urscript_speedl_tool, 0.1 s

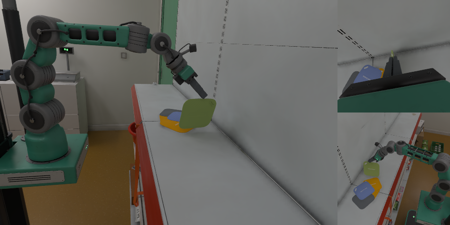R 149 188 790, 69 70 18, 24 2 -97, 2. Camera 1417, 2 33 95, 100 -6 0

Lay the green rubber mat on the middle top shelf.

speedl(in_tool([-0.068, 0.163, 0.061, -0.05, 0.00, 0.01]), a=5)
rq_move(248)
